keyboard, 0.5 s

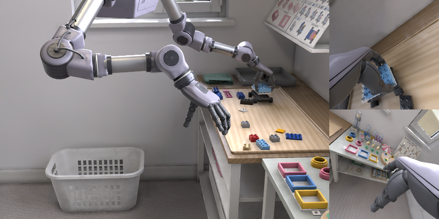R 115 478 1189, 0 100 0, 95 0 -31, 96, tips 15 -12 123, 26 105 124, 5 106 125, -16 106 122, -40 102 103. L 492 650 2106, 0 100 -1, -99 0 -12, 57, tips 14 -9 124, 24 -80 125, 5 -81 124, -12 -43 56, -28 -40 51. Base. Camera 732, 0 34 94, 100 1 0

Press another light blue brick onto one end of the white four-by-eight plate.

L> d6 r11 w3 l1 x15
